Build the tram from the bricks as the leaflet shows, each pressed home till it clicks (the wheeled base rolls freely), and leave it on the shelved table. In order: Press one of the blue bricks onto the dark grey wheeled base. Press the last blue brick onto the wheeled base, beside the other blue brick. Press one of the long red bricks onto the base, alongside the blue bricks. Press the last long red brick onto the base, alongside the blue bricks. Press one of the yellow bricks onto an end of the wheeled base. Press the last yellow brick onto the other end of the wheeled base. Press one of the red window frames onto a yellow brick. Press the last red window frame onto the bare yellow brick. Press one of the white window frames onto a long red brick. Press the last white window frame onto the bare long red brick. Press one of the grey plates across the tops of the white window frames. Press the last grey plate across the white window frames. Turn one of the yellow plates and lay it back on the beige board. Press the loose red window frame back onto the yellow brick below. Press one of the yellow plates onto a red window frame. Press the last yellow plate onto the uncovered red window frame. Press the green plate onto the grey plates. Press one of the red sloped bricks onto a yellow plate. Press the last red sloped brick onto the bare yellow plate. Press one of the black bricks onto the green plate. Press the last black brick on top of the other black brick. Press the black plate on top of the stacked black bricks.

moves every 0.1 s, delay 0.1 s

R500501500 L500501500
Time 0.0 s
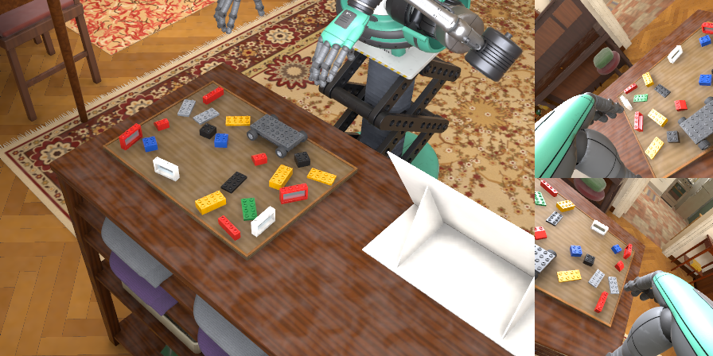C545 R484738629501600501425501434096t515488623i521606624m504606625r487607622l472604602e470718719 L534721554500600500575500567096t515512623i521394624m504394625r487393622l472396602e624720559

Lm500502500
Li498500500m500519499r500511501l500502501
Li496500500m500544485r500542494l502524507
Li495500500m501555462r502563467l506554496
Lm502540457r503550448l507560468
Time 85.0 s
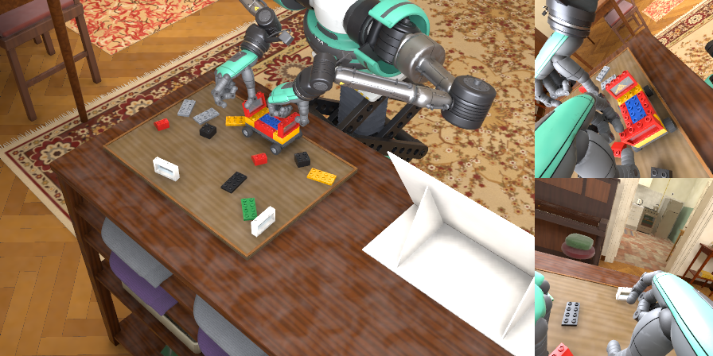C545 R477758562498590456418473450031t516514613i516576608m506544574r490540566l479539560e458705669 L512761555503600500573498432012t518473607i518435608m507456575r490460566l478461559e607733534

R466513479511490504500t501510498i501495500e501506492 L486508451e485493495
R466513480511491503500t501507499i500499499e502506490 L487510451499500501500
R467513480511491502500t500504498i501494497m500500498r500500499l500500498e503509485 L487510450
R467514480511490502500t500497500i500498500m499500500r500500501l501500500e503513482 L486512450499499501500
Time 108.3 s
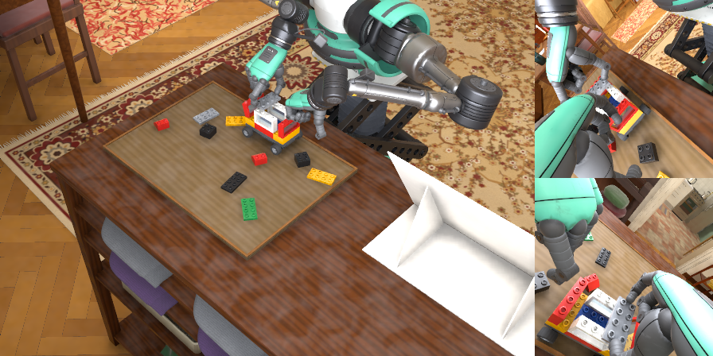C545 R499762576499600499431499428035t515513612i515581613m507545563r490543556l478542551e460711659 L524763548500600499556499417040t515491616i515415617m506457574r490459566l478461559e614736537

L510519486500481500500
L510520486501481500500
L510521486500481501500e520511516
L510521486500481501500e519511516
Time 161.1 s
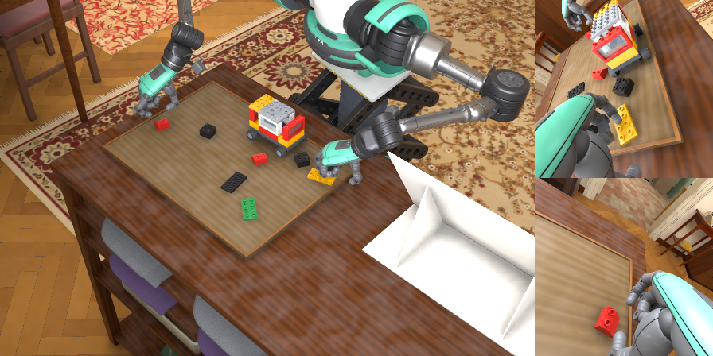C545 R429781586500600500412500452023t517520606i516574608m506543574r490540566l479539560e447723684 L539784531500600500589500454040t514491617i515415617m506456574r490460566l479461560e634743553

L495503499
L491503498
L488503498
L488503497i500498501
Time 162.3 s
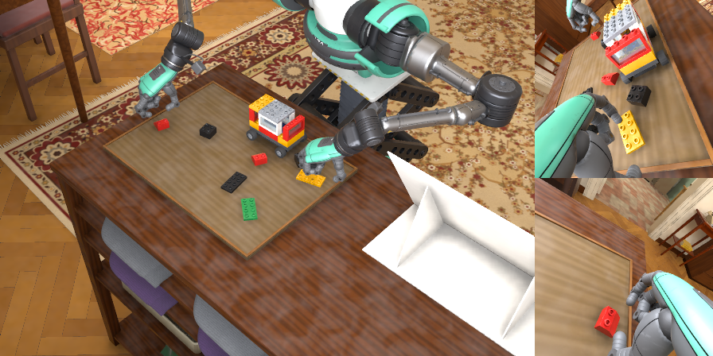C545 R429781586500600500412500452023t517520606i516574608m506543574r490540566l479539560e447724684 L527781533500600500589500454041t515491617i515414618m506456574r490460566l479461560e625741545

L490499507
L497500503
hold
hold
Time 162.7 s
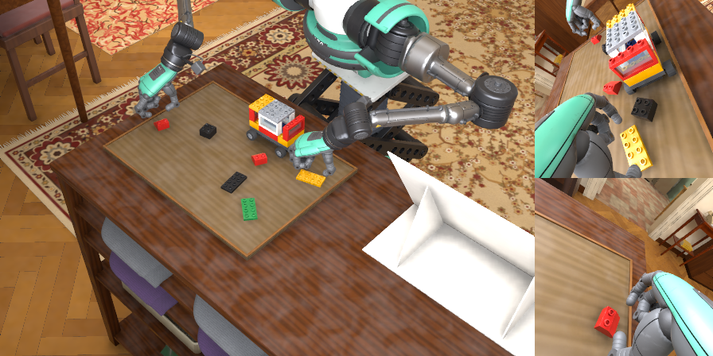C545 R429781586500600500412500452023t517520606i516574608m506543574r490540566l479539560e447724684 L523780535500600500589500454040t515491617i515415618m506456574r490460566l479461560e624741544

L501504502
L502508503500501500500
L502511502
L502512501
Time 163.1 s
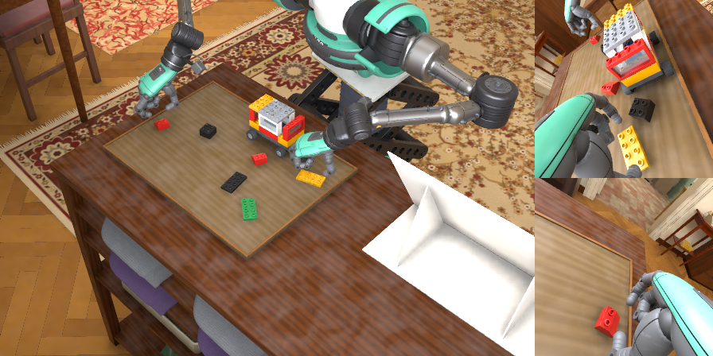C545 R429781586500600500412500452023t517520606i516574608m506543574r490540566l479539560e447724684 L524782536500600500588500453040t515491617i515415618m506456574r490460566l479461560e625741544

L501511500
L500509500
L500507500
Lt500498496i500503496
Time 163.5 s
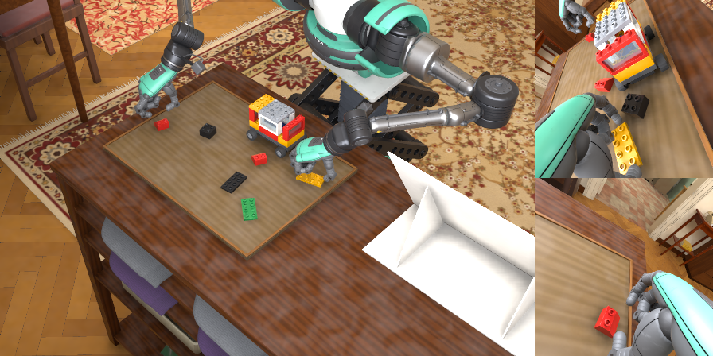C545 R429781586500600500412500452023t517520606i516574608m506543574r490540566l479539560e447724684 L524786536500600500588500453040t515491617i515415618m506456574r490460566l479461560e625741544

L500504500t501500500i500505493
L500504500t501499501i501501501
L500503500t501494501i501503503m500500498r500500499l500500499
Lt500494501m500500497r500500497l500500498
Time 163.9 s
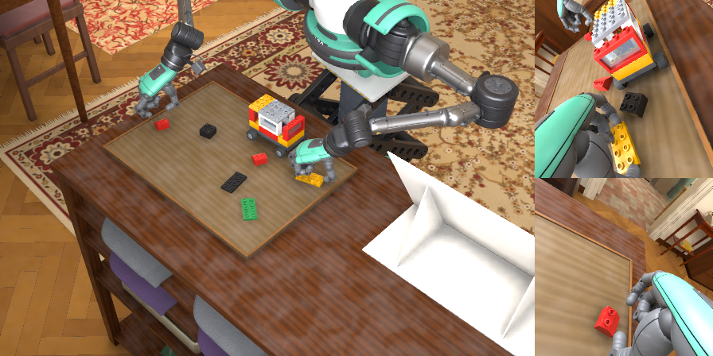C545 R429781586500600500412500452023t517520606i516574608m506543574r490540566l479539560e447724684 L524787536500600499588500453039t515490616i515417615m506456574r490460566l479461560e625741544

Lt500494499i500505499m500500497l500500497
Lm500500497r500500497
Lm500500497l501499498
Lr499499498
L501504500
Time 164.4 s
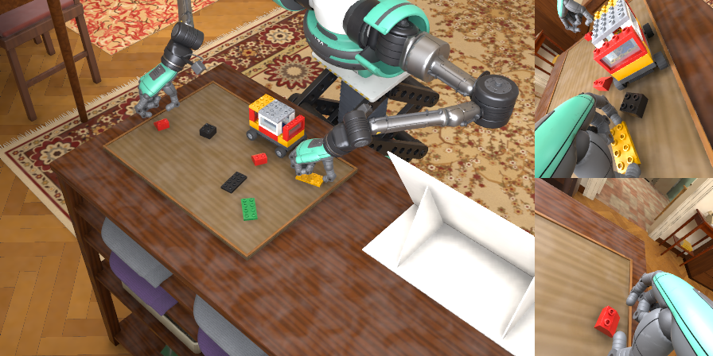C545 R429781586500600500412500452023t517520606i516574608m506543574r490540566l479539560e447724684 L524787536499600500588500453038t515489615i515417616m506456569r490459561l479460556e625741544

hold
R500500500
R504495499500500499500 L500503500
R511490497498498498500 L500502500
R525485493495496496500e502490503 L501501500
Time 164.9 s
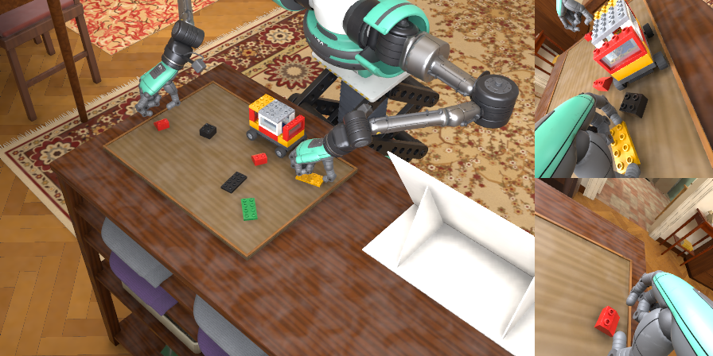C545 R430779586501600499412500452023t517520606i516574608m506543574r490540566l479539560e447723684 L524787536500600500588500453038t515489615i515417615m506456569r490459561l479460556e625741544

R539483490493494494500 L501499500
R546481489492493493500 L500492500
R548483488491492492500 L500485500t501496499i501504500m500500499l500500499
R548484488490492493500 L500479501500502500500i501503499
